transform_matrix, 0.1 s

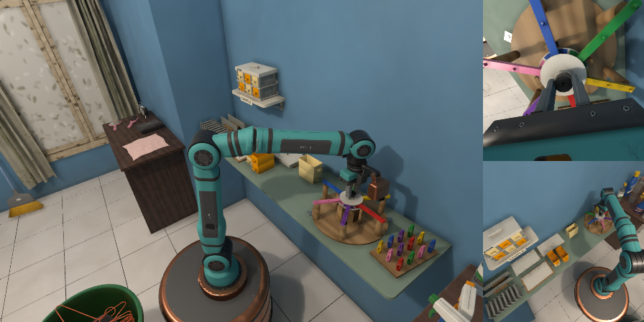R 653 89 983, -1 0 -100, 81 58 -1, 29. Base. Camera 455 -783 1718, -22 81 -55, 98 19 -11
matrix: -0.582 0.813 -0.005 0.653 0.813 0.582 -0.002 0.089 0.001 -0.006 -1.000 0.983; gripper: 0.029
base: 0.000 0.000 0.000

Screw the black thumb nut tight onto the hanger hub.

matrix: -0.179 0.984 -0.003 0.654 0.984 0.179 0.003 0.089 0.003 -0.002 -1.000 0.981; gripper: 0.000
